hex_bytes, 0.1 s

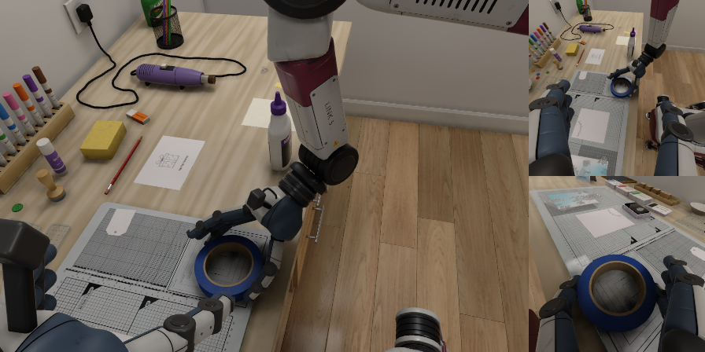R -95 566 330, -71 50 -50, -65 -17 74, 116, tips 0 -60 148, 23 74 147, 0 74 147, -23 58 150. L -130 293 145, 6 62 78, 99 8 -14, 126, tips 0 76 145, 23 -74 147, 0 -74 147, -23 -74 147. Camera 1362, -5 74 67, 100 7 0

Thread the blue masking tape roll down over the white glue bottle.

8008008008008008003A0800800800800800800800800800800800800800800800800800800000800800800800800800800800800800800800
